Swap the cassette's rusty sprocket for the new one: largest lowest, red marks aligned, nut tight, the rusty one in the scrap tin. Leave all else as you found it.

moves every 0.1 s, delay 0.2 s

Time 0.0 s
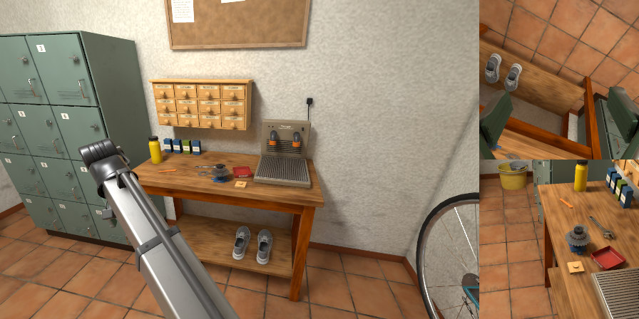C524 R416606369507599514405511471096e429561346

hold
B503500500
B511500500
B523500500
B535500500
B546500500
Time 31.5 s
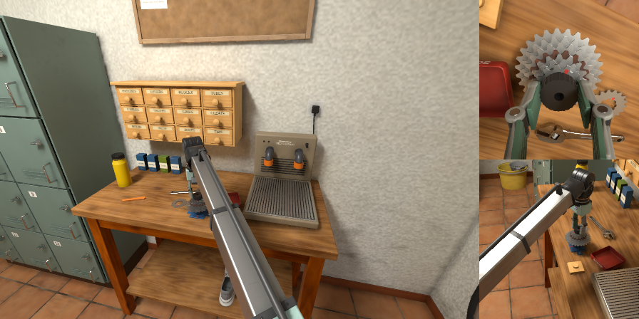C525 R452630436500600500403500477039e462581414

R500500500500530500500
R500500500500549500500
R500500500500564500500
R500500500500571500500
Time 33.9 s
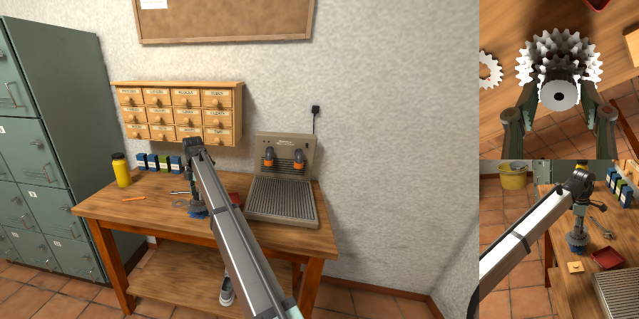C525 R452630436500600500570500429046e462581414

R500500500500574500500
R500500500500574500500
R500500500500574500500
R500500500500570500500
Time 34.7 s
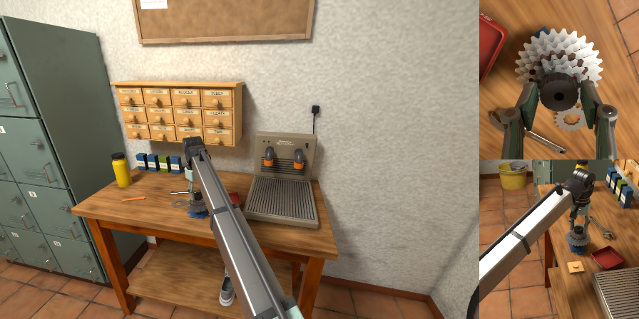C525 R452630436500600500427500431046e462581414

R500500500500501499500
hold
hold
hold
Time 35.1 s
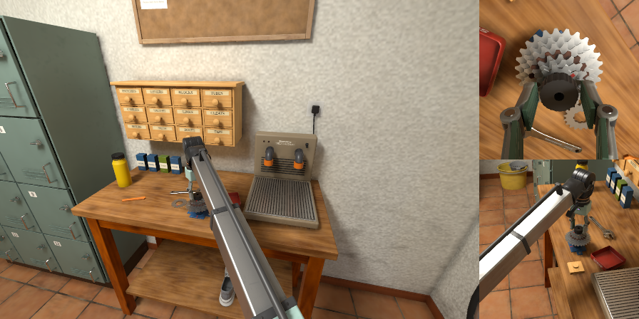C525 R452630436500600500421500439046e462581414

R500500500500498500460
R500500500500493500460
R500500500500474500460
R500500500500454500490
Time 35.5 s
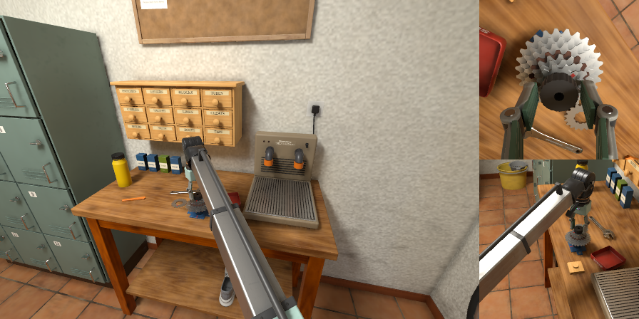C525 R452630436501600500421500439046e461581414

R500500500500439500490
R500500500500432500490
R500499500500430500500
R500499500500429500500
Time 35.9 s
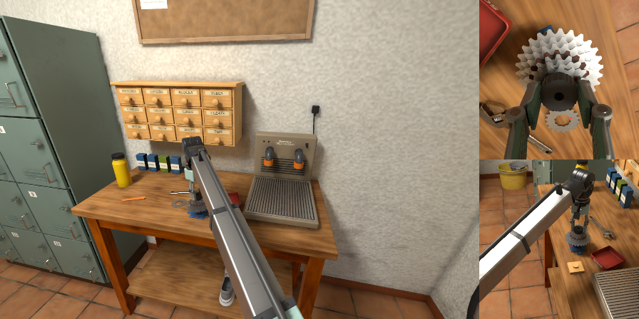C525 R452630436501600500443500418038e461581414

R500499500500429500500
R500499500499429500500
R500499500499429500500
R500499500499429500500
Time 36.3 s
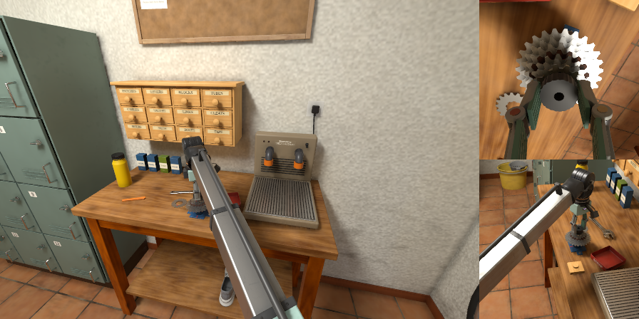C525 R452630436500600501527500404038e462581414

R500499500500429500500
R500499500500429500500
R500499500500429499500
R500498500500429499500
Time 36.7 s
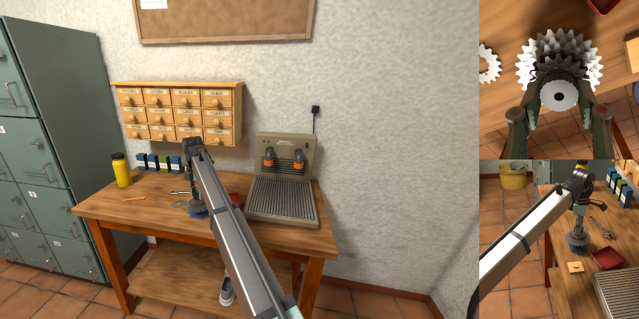C525 R452630436500600500588500452038e462581414

R500498500500429499500
R500498500500429499500
R500498500500429499500
R500498500500429499500
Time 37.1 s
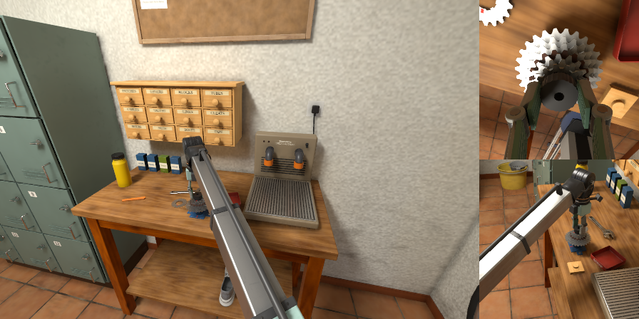C525 R452630436500600500596500529038e462580414

R500498500500429500500
R500498500500429500500
R500498500500429500500
R500497500500429500500
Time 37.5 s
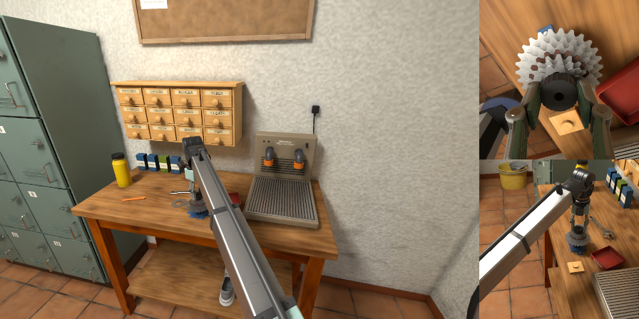C525 R452630436500600500547500588038e462580414

R500497500500429500500
R500497500500429500500
R500497500500429500500
R500500500500433500500
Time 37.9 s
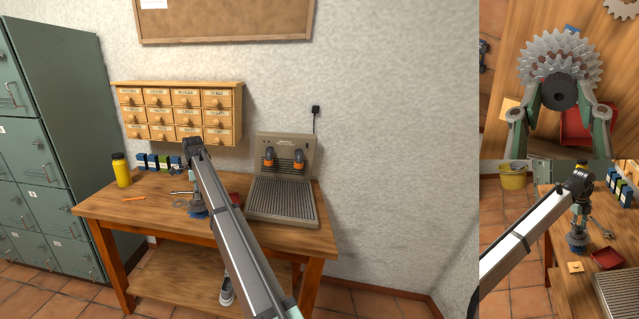C525 R452630436500600500470500595038e462580414

R500500500500451500500
hold
hold
R500500500500497500500
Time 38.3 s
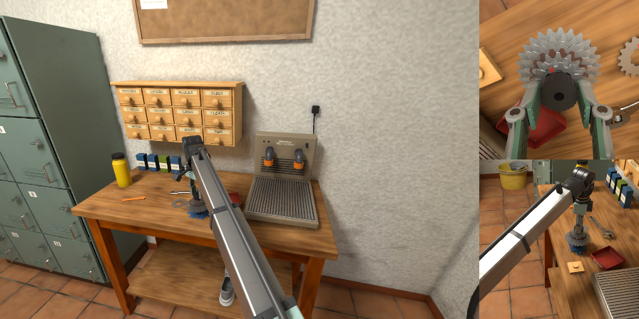C525 R451629436500600500414500551038e462580414

hold
hold
hold
R500495500
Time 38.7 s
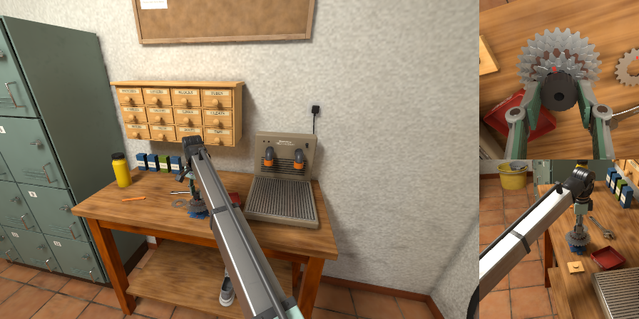C525 R451629436500600500409500542038e462580414

R498491499500501500500
R484489496500505500500
R468493492500510500500
R453506489500515500500
R446521487500518500500
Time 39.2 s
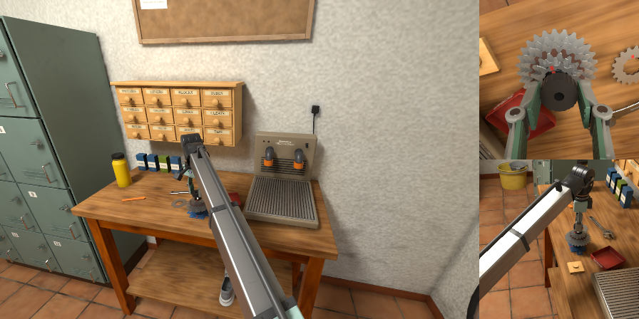C525 R449627435500600500411500545038e461578414

R447537487500519500500
R452547488500519501500
R464552492500518501500
R476552494500516501500
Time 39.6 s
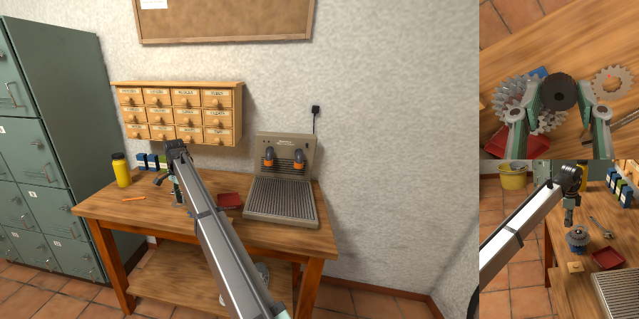C525 R435632432501600500419500559038e446582411

R487544497
R494532498
R498519499500502500500
hold
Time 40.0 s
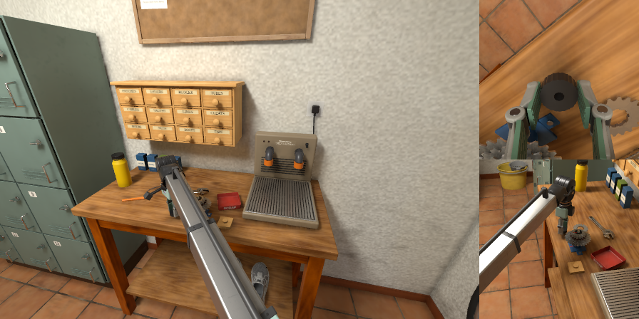C525 R425648430500600500431500573038e438596409

hold
hold
R500501500500500500540
hold
hold
